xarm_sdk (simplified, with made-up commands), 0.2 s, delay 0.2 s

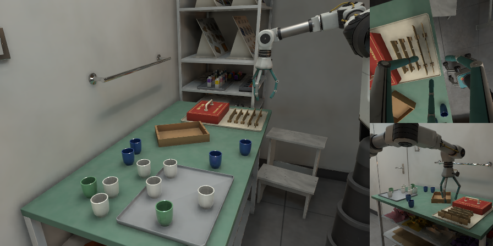R 314 -609 153, 0 0 -100, -61 79 0, 84, tips 0 -47 200, 43 25 200, -43 25 200. Base. Camera 377 787 548, 23 -90 -37, -97 -24 -3
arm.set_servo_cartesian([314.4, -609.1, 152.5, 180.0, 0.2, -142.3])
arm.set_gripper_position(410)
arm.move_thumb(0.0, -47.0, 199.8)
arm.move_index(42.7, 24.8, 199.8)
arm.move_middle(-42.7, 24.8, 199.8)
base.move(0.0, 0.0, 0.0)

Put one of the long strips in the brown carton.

arm.set_servo_cartesian([315.1, -626.1, 121.4, 179.9, 0.2, -125.2])
arm.set_gripper_position(225)
arm.move_thumb(0.0, -25.7, 199.8)
arm.move_index(25.2, 14.8, 199.8)
arm.move_middle(-25.2, 14.9, 199.8)
